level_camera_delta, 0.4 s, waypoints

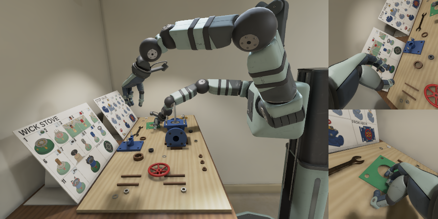R -102 405 1102, -47 88 1, -9 -6 99, 29, tips 14 11 91, 13 68 91, 5 37 62, -8 34 56. L -115 119 598, 0 100 0, 86 0 -50, 30, tips 12 -18 104, 20 -60 105, 5 -61 106, -8 -34 55. Base. Camera 417, -2 24 97, 100 6 0

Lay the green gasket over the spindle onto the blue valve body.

R500502500500500500491t500506500i501493500m500500501r500500500 L500500501500500500501t500501500i500500500m500500500r500500499 B500500500
